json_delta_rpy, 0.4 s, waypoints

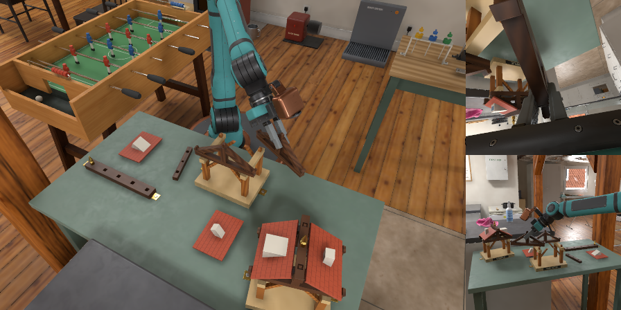R 327 528 208, 12 72 -68, -99 17 1, 16. Camera 879 903 825, -49 -50 -71, -72 69 0

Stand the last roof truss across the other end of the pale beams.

{"arm": {"position": {"x": 22.7, "y": -118.3, "z": 22.0}, "rotation": {"roll": 0.5, "pitch": -0.4, "yaw": 23.9}, "grip": 0.00}}
